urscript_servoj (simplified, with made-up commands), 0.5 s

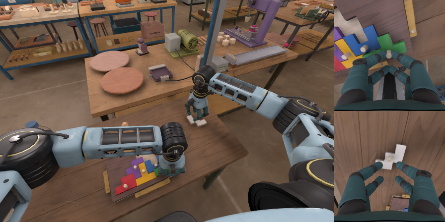R joints 51 55 -57 91 -111 90 19, 497 -325 64, 0 0 -100, -98 -18 0, 27, tips 18 -21 131, 19 21 131, -19 21 131, -19 -21 131. L joints 78 -6 -103 93 -103 79 -7, 303 -117 50, 0 0 -100, -32 -95 0, 6, tips 19 10 131, 19 -12 130, -19 -5 128, -19 5 128. Torso joints 575. Base. Camera 126 -31 604, 61 -24 -75, -37 -93 0
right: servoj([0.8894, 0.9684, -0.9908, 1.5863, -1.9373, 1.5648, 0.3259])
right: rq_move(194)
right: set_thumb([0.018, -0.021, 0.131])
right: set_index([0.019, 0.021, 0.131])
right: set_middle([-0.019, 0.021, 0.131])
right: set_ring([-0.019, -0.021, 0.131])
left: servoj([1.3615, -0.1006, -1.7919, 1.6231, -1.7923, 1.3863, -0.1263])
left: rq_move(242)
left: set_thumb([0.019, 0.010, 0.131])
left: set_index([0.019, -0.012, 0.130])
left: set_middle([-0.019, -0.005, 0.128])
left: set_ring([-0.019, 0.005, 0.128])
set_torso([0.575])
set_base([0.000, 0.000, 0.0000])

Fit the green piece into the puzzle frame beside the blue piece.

right: set_index([0.019, 0.022, 0.131])
left: servoj([1.3391, -0.1100, -1.8164, 1.5999, -1.8122, 1.3636, -0.1301])
left: rq_move(255)
left: set_thumb([0.019, -0.005, 0.124])
left: set_index([0.019, 0.013, 0.116])
left: set_middle([-0.019, 0.011, 0.118])
left: set_ring([-0.019, -0.011, 0.118])
set_base([0.000, 0.000, 0.0001])
